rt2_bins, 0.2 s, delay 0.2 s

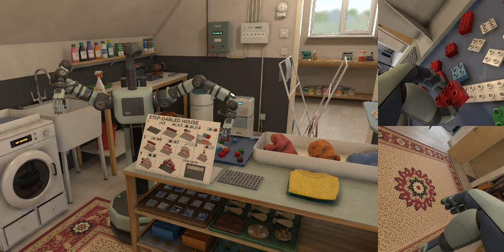R 435 -355 291, 0 0 -100, 100 0 0, 81, tips 13 -10 103, 18 89 104, 3 90 105, -11 90 102. L 439 566 69, -1 -1 -100, -90 45 1, 26, tips 13 -19 104, 20 -58 105, 6 -58 105, -8 -35 47. Base. Camera 2085 174 701, -94 10 -31, 11 99 -2

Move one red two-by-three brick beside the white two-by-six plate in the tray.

0 128 128 128 128 128 128 0 128 128 128 128 128 128 128 128 128 128 128 128 127 136 122 128 128 128 218 128 128 128 128 128 128 128 128 128 128 128 128 128 128 128
